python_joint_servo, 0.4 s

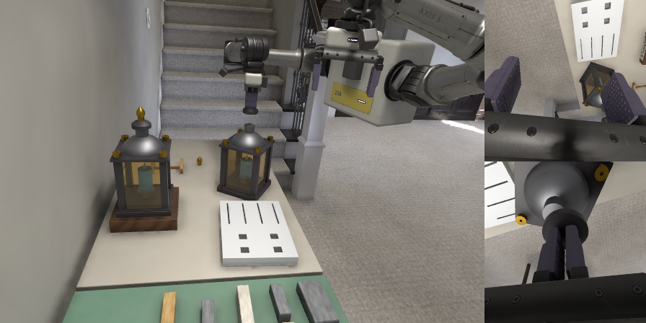R joints 91 28 -80 109 94 -100 107, 462 -70 324, 0 -1 -100, -42 -91 1, 7. L joints 120 58 -97 92 107 -109 86, 498 383 483, 0 0 -100, 77 -64 0, 94. Torso joints 395. Base. Camera 950 861 603, -41 -81 -43, -90 42 7
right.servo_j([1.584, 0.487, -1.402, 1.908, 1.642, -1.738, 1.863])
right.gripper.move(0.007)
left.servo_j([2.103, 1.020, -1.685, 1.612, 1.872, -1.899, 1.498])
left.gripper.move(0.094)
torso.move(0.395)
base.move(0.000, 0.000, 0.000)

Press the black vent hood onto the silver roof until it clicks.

right.servo_j([1.566, 0.448, -1.416, 1.873, 1.611, -1.720, 1.862])
right.gripper.move(0.000)
left.servo_j([2.103, 1.019, -1.684, 1.610, 1.872, -1.899, 1.497])
